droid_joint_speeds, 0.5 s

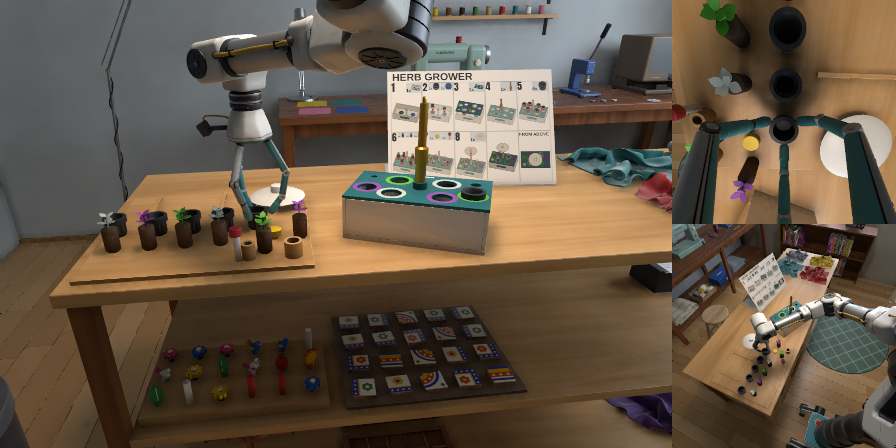R joints 56 40 -75 90 64 -82 76, 593 -233 47, 0 0 -100, 88 -47 0, 45, tips 0 -29 199, 25 14 199, -25 15 199. Torso joints 507. Base. Camera -301 -303 408, 91 -9 -41, -11 -99 -2

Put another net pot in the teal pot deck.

[0.00, 0.00, 0.00, 0.00, 0.00, 0.00, 0.00, 0.86, 0.000, 0.014, -0.004, -0.020, -0.011, -0.006, 0.018, -0.012, -0.006, 0.000, 0.000, 0.000, 0.000]
